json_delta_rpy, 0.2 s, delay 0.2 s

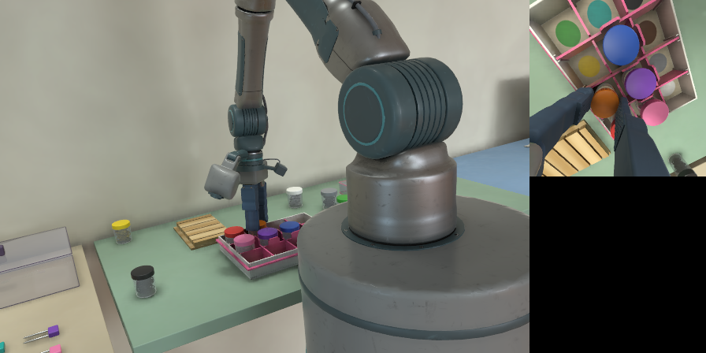R 501 -1 60, -7 9 -99, -63 77 12, 39. Base. Camera -435 483 482, 84 -47 -28, -51 -85 -10

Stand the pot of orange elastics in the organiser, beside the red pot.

{"arm": {"grip": 0.59}}
